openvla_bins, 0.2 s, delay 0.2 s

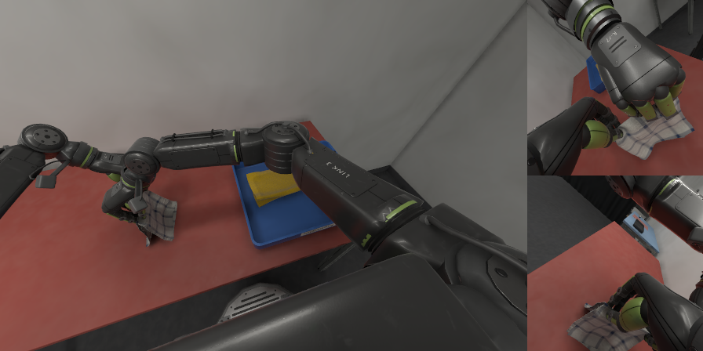R -352 115 500, -5 63 77, -95 21 -23, 0, tips 15 35 125, 23 50 125, 5 50 125, -13 49 123, -28 48 110. L -388 37 563, -2 63 77, -95 22 -21, 0, tips 17 -45 125, 20 -60 125, 4 -56 126, -13 -50 122, -28 -53 109. Base. Camera 607, 0 -62 -78

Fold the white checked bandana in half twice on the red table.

116 136 108 127 124 131 0 128 128 128 128 128 128 128 128 128 128 128 128 128 128 128 115 137 108 128 128 128 1 128 128 128 128 128 128 128 128 128 128 128 128 128 128 128 128 128 128
